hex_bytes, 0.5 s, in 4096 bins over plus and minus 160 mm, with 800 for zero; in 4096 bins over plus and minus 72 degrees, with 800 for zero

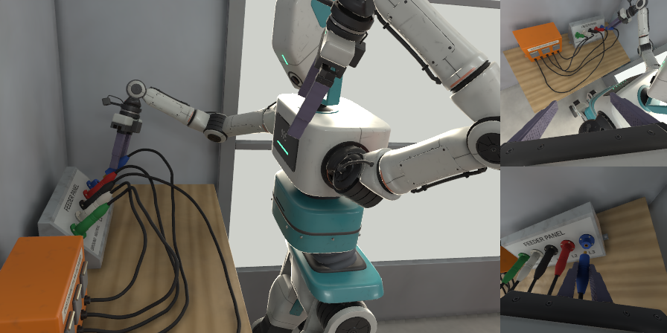R -399 576 1350, -19 93 -31, 17 34 92, 26. L 111 200 793, -26 90 35, 19 -30 93, 128. Base. Camera 751, 3 38 93, 100 -8 0

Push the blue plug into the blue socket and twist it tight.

8747FA87A8067D2825FD8800800800800800800000800800800
